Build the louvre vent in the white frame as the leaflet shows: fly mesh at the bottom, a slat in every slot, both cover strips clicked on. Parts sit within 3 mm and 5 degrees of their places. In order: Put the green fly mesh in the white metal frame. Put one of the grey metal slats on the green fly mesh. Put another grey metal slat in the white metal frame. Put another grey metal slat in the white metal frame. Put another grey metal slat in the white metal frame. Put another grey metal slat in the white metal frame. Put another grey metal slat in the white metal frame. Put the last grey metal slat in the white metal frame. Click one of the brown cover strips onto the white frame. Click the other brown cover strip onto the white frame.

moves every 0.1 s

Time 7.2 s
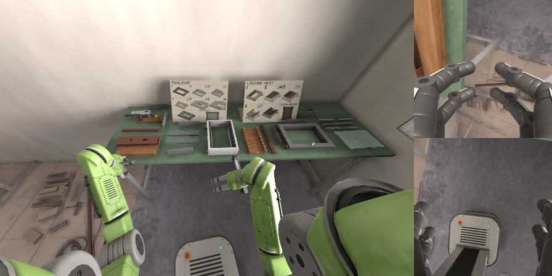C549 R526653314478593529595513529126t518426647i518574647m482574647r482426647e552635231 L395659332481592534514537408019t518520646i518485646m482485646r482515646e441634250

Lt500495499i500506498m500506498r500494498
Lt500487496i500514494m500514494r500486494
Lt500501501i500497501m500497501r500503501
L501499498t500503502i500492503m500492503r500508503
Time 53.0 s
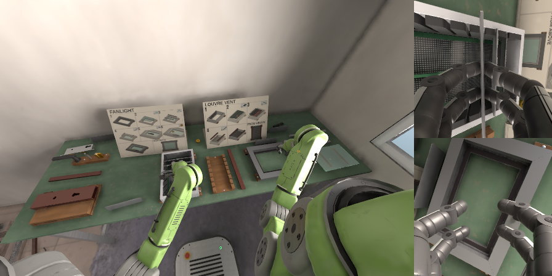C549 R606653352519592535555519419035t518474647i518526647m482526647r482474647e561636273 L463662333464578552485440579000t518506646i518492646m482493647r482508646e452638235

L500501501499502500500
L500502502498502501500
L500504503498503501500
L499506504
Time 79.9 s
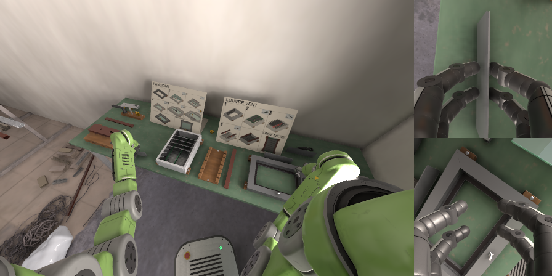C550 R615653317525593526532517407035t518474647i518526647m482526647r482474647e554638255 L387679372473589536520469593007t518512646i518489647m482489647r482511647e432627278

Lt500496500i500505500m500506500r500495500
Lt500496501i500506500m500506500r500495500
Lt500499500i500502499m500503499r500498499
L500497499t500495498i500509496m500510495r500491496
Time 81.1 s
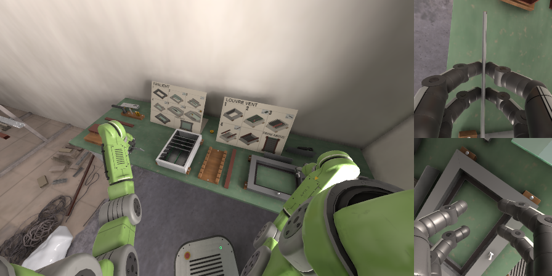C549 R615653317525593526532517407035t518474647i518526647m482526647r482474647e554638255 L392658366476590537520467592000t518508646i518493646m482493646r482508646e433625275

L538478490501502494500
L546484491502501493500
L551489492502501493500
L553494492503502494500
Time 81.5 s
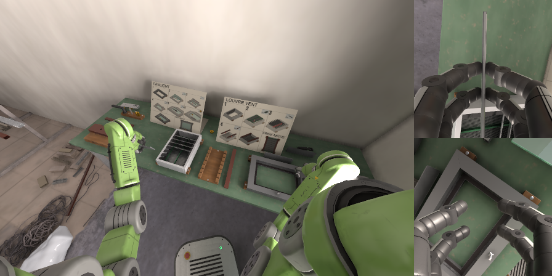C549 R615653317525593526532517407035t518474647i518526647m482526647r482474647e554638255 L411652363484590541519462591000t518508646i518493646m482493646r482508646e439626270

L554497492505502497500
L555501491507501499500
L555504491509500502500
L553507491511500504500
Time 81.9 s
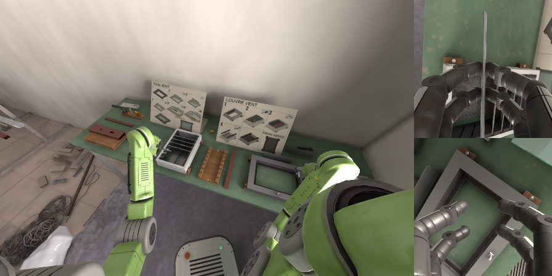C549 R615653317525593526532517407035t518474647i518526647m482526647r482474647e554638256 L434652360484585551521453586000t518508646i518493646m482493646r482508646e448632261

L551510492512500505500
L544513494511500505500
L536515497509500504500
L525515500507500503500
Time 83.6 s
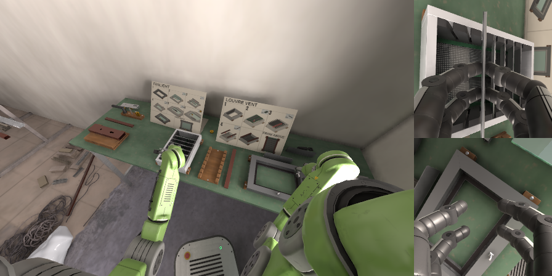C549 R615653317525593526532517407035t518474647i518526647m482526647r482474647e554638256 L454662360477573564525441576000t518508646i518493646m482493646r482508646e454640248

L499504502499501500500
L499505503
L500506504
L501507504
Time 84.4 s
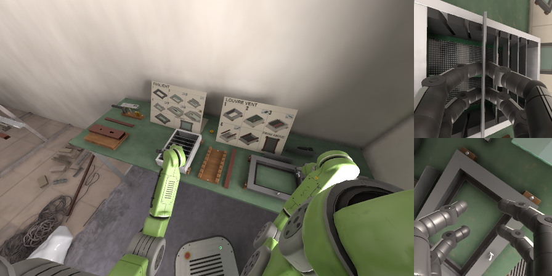C549 R615653317525593526532517407035t518474647i518526647m482526647r482474647e553638256 L455667363479574564526442577000t518508646i518493646m482493646r482508646e454641250

L500506504499503496500
L500508506499503496500
L501512507
L502513508500501499500
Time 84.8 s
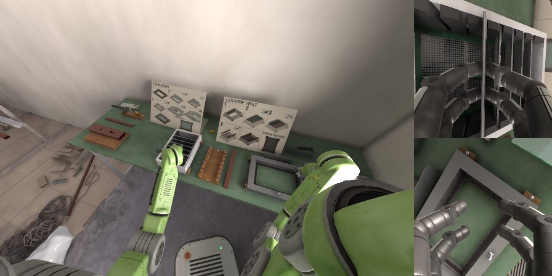C549 R615653317525593526532517407035t518474647i518526647m482526647r482474647e554638256 L455671366484576563526442577000t518508646i518493646m482493646r482508646e454641252

L502511507
L501507504
L500503501
hold
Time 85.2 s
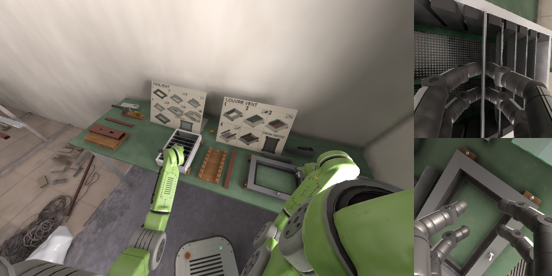C549 R615653317525593526532517407035t518474647i518526647m482526647r482474647e553638256 L456675368485576563526442577000t518508646i518493646m482493646r482508646e454641254

hold
hold
R502500503501501500500t500505500i500495500m500495500r500505500 L499499498t500494497i500509496m500510496r500490496
R505500509501503501500 L499498498t500499500i500501500m500501500r500499500
R510501517502505501500t500505500i500495500m500495500r500505500 L499498498t500501500i500499500m500499500r500501500
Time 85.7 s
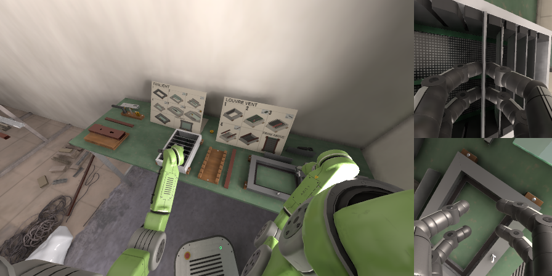C549 R616654319525593526530518406029t518478647i518523647m482523647r482477647e555638257 L456675368485576563526441577000t518509646i518492646m482493647r482509647e454641254

R514502524504508502500t500505500i500495500m500495500r500505500 L499497498t500501500i500498500m500498500r500501500
R520504532506511502500t500503499i500496499m500496499r500504499 L499495496t500502499i500498499m500498499r500502499
R523504538507513503500t500513495i500482493m500482493r500518493 L498490495t500502499i500498499m500498499r500502499
R525504542507513503500t500503499i500496499m500496499r500504499 L497482494t500504500i500497500m500497500r500503500
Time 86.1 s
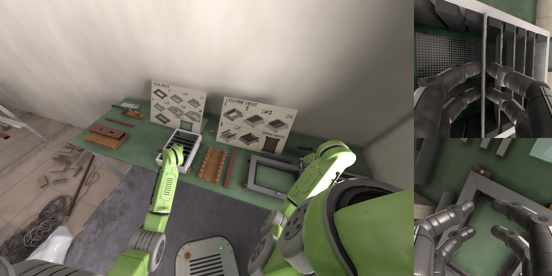C549 R624655332526593528515525404014t518484645i518515645m482515645r482485645e563638266 L455672367485576563526441577005t518511646i518490646m482490646r482511646e454641253

R526504544507514503500t500509497i500487495m500487495r500513495 L494475492499500499500t500502500i500496500m500496500r500503500
R527506545507514503500t500495503i500508504m500508504r500492504 L488471488497499498500
R526506544507514503500i500507503m500507503r500493503 L480471485495497497500i500498500
R525507544507514503500 L469477480492496495500t500501500m500498500
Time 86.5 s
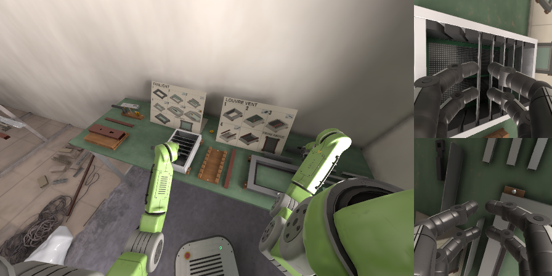C550 R635658351526592530494533406011t518486646i518513645m482513645r482487645e573635279 L451662362486579560523444579010t518513646i518487646m482487646r482514646e452639252

R525508543507514502500 L460483477490495493500t500501501i500499501m500499500
R523511539506512502500t500499500 L454490473488494493500
R520512533505510502500 L451493471488493494500r500501500
R516513525504508501500 L449496469489492495500
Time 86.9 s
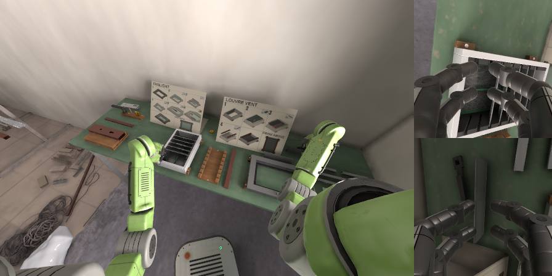C550 R645663368528591531476538411017t518483646i518517646m482517646r482483646e581628291 L433657351490588547512454588012t518514647i518486647m482486646r482514646e448635253

R512512518503505500500 L449497469491491497500
R507510510 L449499468493491499500
R503507504502501500500 L449499468495491501500
L450499468497491502500
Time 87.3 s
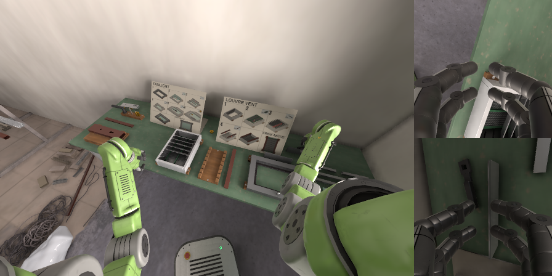C550 R649668374529590532472540413017t518483646i518517646m482517646r482483646e583626294 L415656340488592538501462593012t518514647i518486647m482486646r482515646e444633250

R500500499 L450500468498491502500
L449500469498491502500
L449500469498491503500
L450500469498491503500
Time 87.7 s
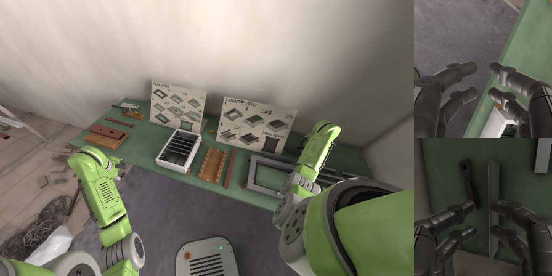C550 R649668374529590533471541413017t518483646i518517646m482517646r482483646e584626294 L392656326481592533489464593012t518514647i518486647m482486646r482515646e441633247

L450500468498491503500
L450500469498491503500
L451500470498491503500
L457500473499492502500e488496499
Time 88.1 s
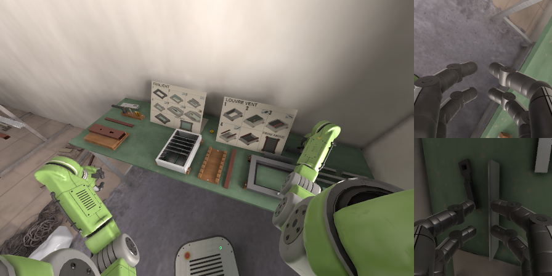C550 R649668374529590533471541413017t518483646i518517646m482517646r482483646e584626294 L374656314475592529480466592012t518514647i518486647m482486646r482515646e436632246

L465499477499493502500e490496499
L476500484499495502500e492498500
L485500490e495500500
L492500494500499501500e497500500
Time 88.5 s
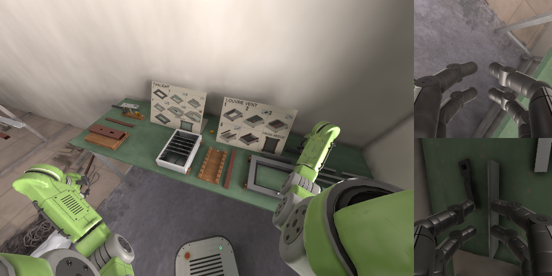C550 R649669374529590533471541413017t518483646i518517646m482517646r482483646e584626294 L361656306470592525473466590012t518514647i518486647m482486646r482515646e433632246

Le499500500
hold
L500499499
hold
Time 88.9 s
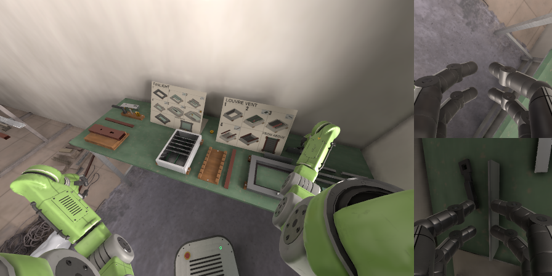C550 R649669374529590533472541413017t518483646i518517646m482517646r482483646e584626294 L360656305470592525472466590012t518514647i518486647m482486646r482515646e433632246

hold
hold
R500498499
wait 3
R498501499
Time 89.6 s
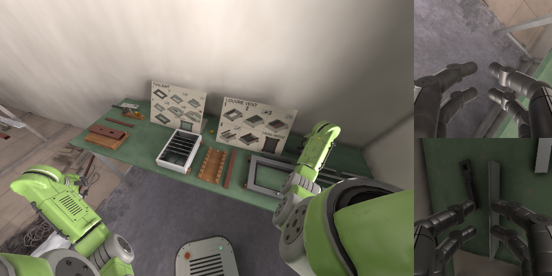C550 R649669374529590533472541413017t518483646i518517646m482517646r482483646e584626294 L360656305470592525472466590012t518514647i518486647m482486646r482515646e433632246

R498503499500500499500
R497507499
R498510500
R498513500
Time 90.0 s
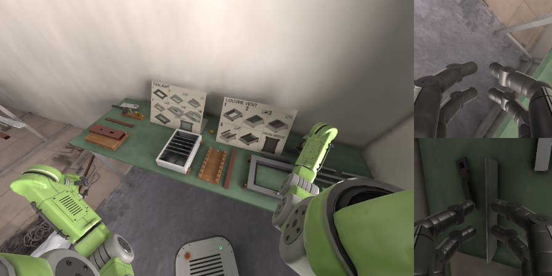C550 R648672374529590532472541413017t518483646i518517646m482517646r482483646e583627294 L360656305470592525472466590012t518514647i518486647m482486646r482515646e433632246

R499513499
R499513499
R500512499t500502500i500498500m500498500r500502500
R500509499t500505500i500496500m500496500r500504500
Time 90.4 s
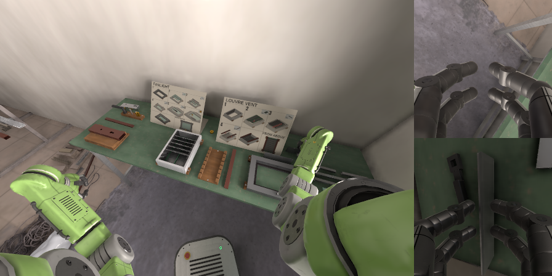C550 R648678375529590532472541413016t518484646i518516646m482516646r482484646e582628294 L360656305470592525472466590012t518514647i518486647m482486646r482515646e433632246

R499506498i500496500m500496500r500504500
Rt500505500i500496500m500496500r500505500
R499500499t500505500i500495500m500495500r500505500
Rt500505500r500505500
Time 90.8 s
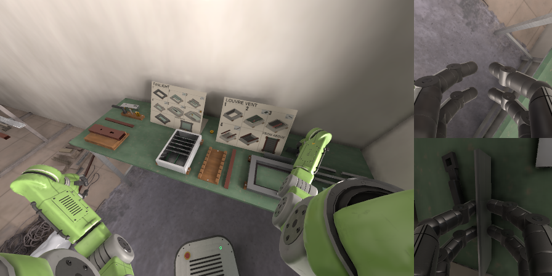C550 R648680374529590533472541413005t518490646i518512646m482512647r482489646e582629293 L360656305470592525472466590012t518514647i518486647m482486646r482515646e433632246

Rt500505500i500495500m500495500r500505500
R500498499t500499500i500499500m500495500r500505500
R500496498t500502499i500496499m500497499r500503499
R499492497t500508496i500488495m500490495r500510495
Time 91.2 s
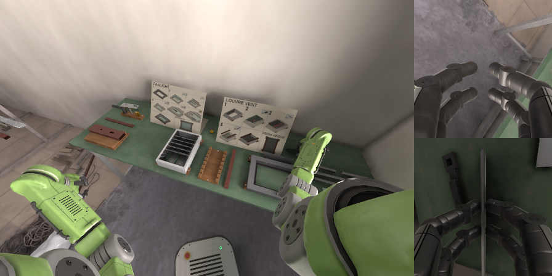C550 R648679374529590533472541413002t518491647i518510647m482509647r482492647e582629293 L360656305470592525472466590012t518514647i518486647m482486646r482515646e433632246

R498484494t500513494i500482491m500483491r500517491
R497475491t500514494i500480490m500480490r500519490
R495466485t500513494i500481490m500481490
R492460480 L499500499
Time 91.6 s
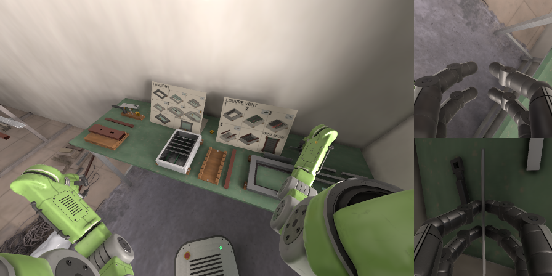C550 R647670371530590533472541413000t518494646i518508646m482508646r482493646e581629291 L360656305470592525472466590012t518514647i518486647m482486646r482515646e433632246

R487459476
R481464474499500501500
R471473476499500503500
R462481481500499504500
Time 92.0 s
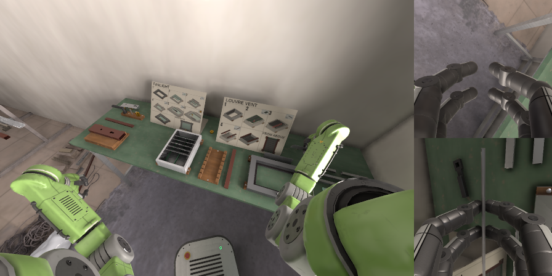C549 R639655361529590533472541413000t518494646i518508646m482508646r482493646e577631286 L360656306470592525472466590012t518514647i518486647m482486646r482515646e433632246

R453489488500499505500
R447494494499499505500
R443496497499499506500
R442496498500499506500
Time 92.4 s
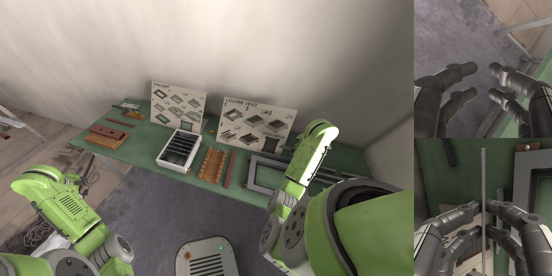C549 R618652358522591534470539413000t518494646i518508646m482508646r482493646e568634281 L360656306470592525472466590012t518514647i518486647m482486646r482515646e433632246

R442497498500499506500
R442497498500499506500
R442497498500499507500
R442497498500499507500
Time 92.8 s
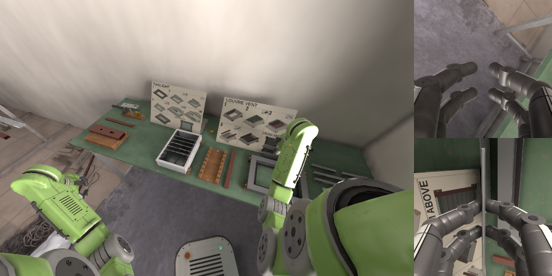C549 R594650357515593535468538413000t518494646i518508646m482508646r482493646e560636277 L360656306470592525472466590012t518514647i518486647m482486646r482515646e433632246

R442497498500499506500
R442497498500498506500
R442497499500498506500
R442497499500499506500
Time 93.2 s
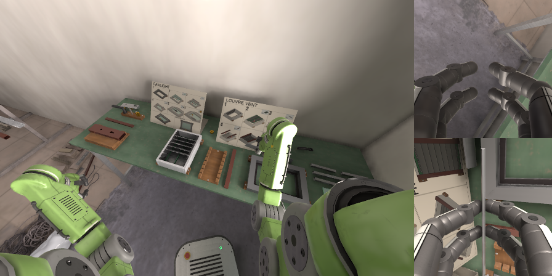C549 R572649357508593535467536413000t518494646i518508646m482508646r482493646e553637274 L360656306470592525472466590012t518514647i518486647m482486646r482515646e433632246

R442497498500499507500
R442497498500499507500
R442497498500499506500
R442497498500498506500
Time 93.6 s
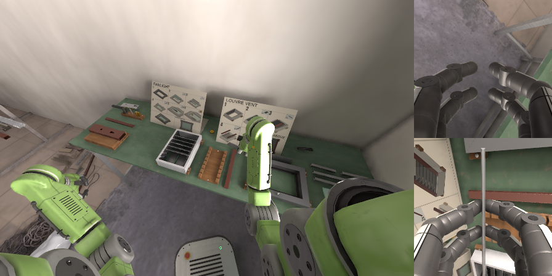C549 R545648356499593536465533412000t518494646i518508646m482508646r482493646e547637273 L360656306470592525472466590012t518514647i518486647m482486646r482515646e433632246

R443497498500498506500
R443497498501499506500
R442498498501499505500
R442499497501499503500
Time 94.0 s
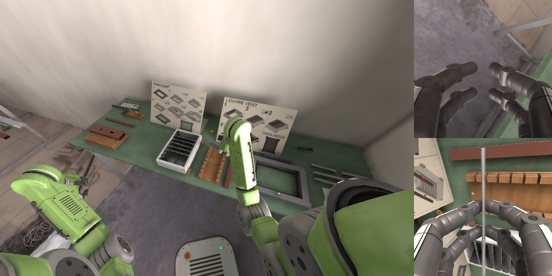C549 R520647356493593536464531412000t518494646i518508646m482508646r482493646e541637275 L360656306470592525472466590012t518514647i518486647m482486646r482515646e433632246

R443501496502500500500
R443504496504501497500
R443507495505501494500
R442508495506502491500
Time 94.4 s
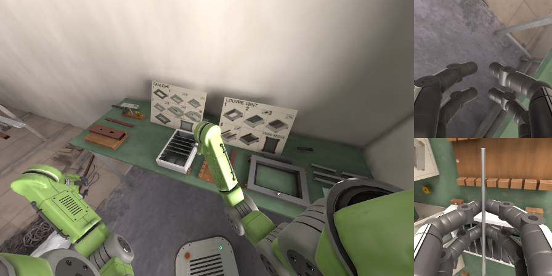C549 R499648355496592539465536414000t518494646i518508646m482508646r482493646e531638277 L360656306470592525472466590012t518514647i518486647m482486646r482515646e433632246

R442510495506502490500
R443510494506502489500
R444510494506502489500
R445511495507502489500
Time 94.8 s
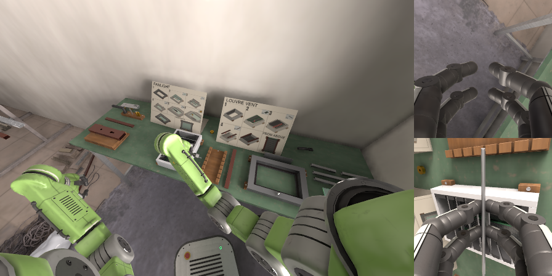C549 R475653353512588547469548418000t518494646i518508646m482508646r482493646e516634278 L360657306470592525472466590012t518514647i518486647m482486646r482515646e433632246

R450513496506501491500
R458514497505501492500
R470515499504501494500
R481515501503501496500
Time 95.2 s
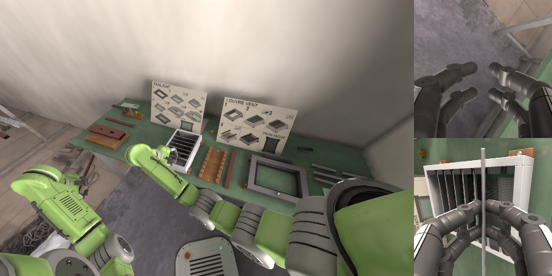C549 R454659352527580553474559423000t518494646i518508646m482508646r482493646e502628279 L360657306470592525472466590012t518514647i518486647m482486646r482515646e434632246

R492512502
R499509502
hold
R502501501
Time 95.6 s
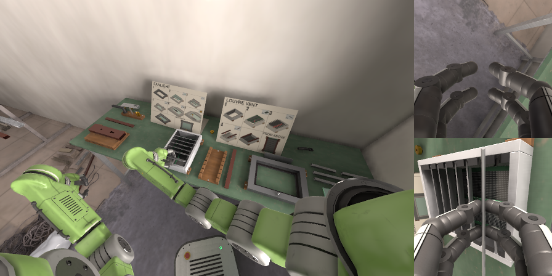C549 R452664353528579554475560424000t518494646i518508646m482508646r482493646e499627279 L360657306470592525472466590012t518514647i518486647m482486646r482515646e434632246

hold
hold
hold
hold
R503499499
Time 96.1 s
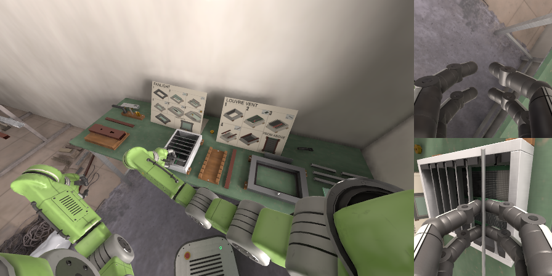C549 R452664353528580554475560424000t518494646i518508646m482508646r482493646e500627279 L360657306470592525472466590012t518514647i518486647m482486646r482515646e434632246

hold
R503499499
hold
hold
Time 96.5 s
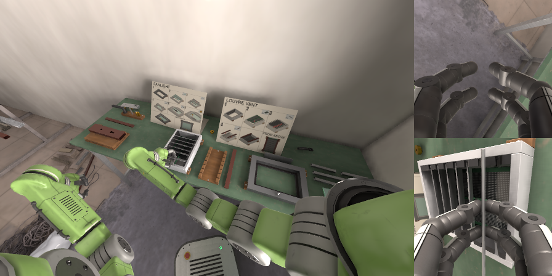C549 R452664353528580554475560424000t518494646i518508646m482508646r482493646e500627279 L360657306470592525472466590012t518514647i518486647m482486646r482515646e434632246

hold
R501499500500499500500
R501499501499499500500
R501500503498499500500
R501502504
